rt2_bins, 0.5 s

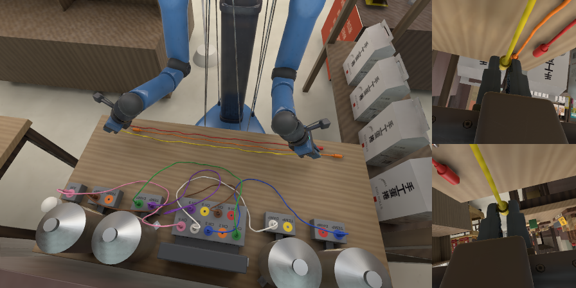R 441 -455 873, 1 -69 -72, 100 -4 5, 12. L 441 341 863, 1 70 -72, -100 -5 -5, 13. Base. Camera 817 39 1541, -47 -8 -88, -14 99 -2

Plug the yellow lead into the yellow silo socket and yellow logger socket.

0 152 171 191 162 80 108 255 145 121 179 92 76 142 254 128 128 128
